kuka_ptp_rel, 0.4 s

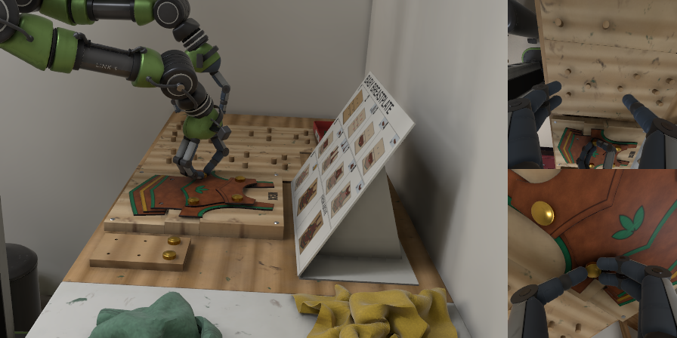R joints -20 -7 83 21 -41 146, 432 -65 9, -1 0 -100, -74 -67 1, 12, tips 0 -15 129, 12 14 130, -12 15 131. L joints -10 -16 108 -4 -52 -173, 419 166 104, -1 -1 -100, 100 -8 -1, 89, tips 0 53 145, 12 -52 147, -12 -53 146. Torso joints 832. Base. Camera 465 -1261 453, 6 94 -33, 100 -5 4

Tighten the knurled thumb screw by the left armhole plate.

R: PTP_REL {A1 0.34, A2 0.11, A3 0.18, A4 1.49, A5 -1.16, A6 -2.63}
R: GRIP(12.9)
R: SET_thumb({thumb_x 0.0, thumb_y -5.0, thumb_z 2.4})
R: SET_index({index_x 0.0, index_y 4.4, index_z 1.3})
R: SET_middle({middle_x 0.0, middle_y 6.1, middle_z 2.5})
L: GRIP(89.0)
